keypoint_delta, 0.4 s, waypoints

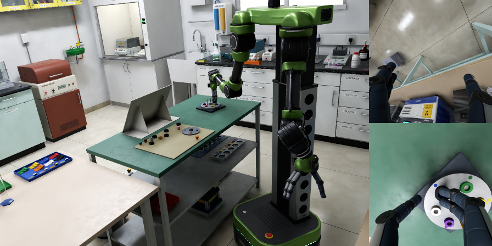R 170 787 2447, 0 100 6, 4 6 -100, 33, tips 0 -26 146, 12 24 146, -12 24 146. L 385 722 982, -12 93 -35, 97 19 16, 126, tips 0 75 145, 12 -74 147, -12 -74 147. Base. Camera 848, -4 37 93, 100 9 0

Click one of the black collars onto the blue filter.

R501521498499500504500500495t500500500i500502502m500501501 L500500500 B500500500
